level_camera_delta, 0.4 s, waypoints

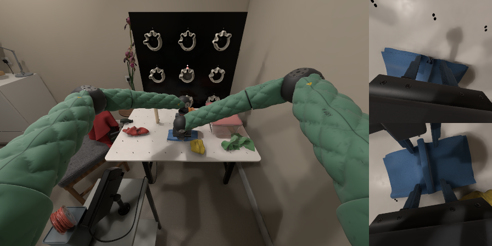R -12 614 658, 2 89 45, 100 0 -5, 46. L -6 617 756, 0 100 -4, 100 0 -5, 46. Base. Head 2 36. Camera 636, 0 60 80, 100 0 0

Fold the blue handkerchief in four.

R493503500 L493502500500500500500 B500500500 E500500
